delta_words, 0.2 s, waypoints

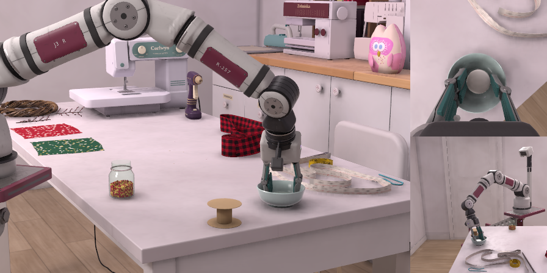R 173 436 1482, 9 91 39, 98 0 -22, 49. Camera 472, 0 21 98, 100 0 0

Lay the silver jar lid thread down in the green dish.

R right 0 cw 1 open 7
